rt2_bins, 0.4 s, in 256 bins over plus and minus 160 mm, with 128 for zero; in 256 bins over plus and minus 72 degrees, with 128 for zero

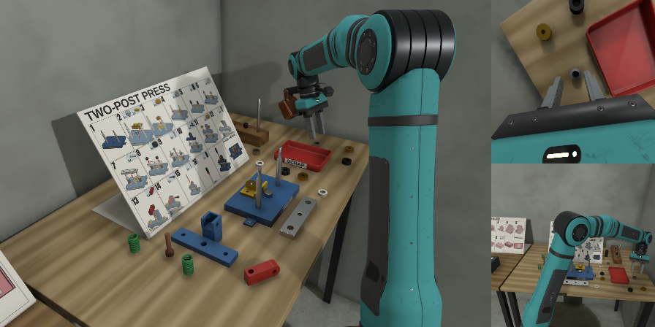R 262 -667 45, -30 17 -94, 50 87 0, 41. Camera 245 383 530, 20 -84 -51, -97 -24 1

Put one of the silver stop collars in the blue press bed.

0 129 130 121 128 128 128 160
